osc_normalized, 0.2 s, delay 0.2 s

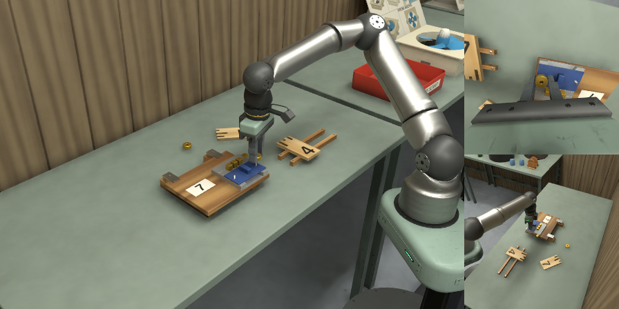R 470 -162 908, 0 0 -100, 65 76 0, 25. Base. Camera 763 920 1641, -17 -82 -55, -98 21 0

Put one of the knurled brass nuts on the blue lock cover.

[0.000, 0.001, -0.004, 0.000, 0.000, 0.000, 0.72, 0.000, 0.000, 0.000]
